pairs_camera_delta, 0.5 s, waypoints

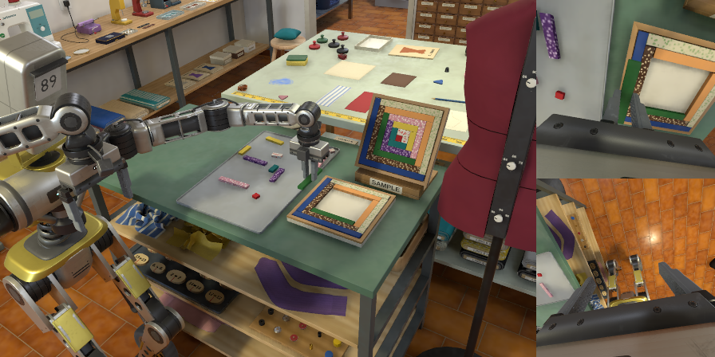R -327 59 956, 8 82 56, -57 50 -66, 110. L 130 -10 1477, 8 82 56, 81 27 -51, 18. Base. Camera 927, -8 -82 -56

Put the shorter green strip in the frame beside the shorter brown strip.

R: position x=+0 y=+0 z=+0 rotation rx=+0.1 ry=+0.0 rz=+0.1 | L: position x=+0 y=+0 z=+0 rotation rx=+0.1 ry=+0.2 rz=-0.1 grip=-18 | base forward=+82 left=-1 turn_left=-0.5
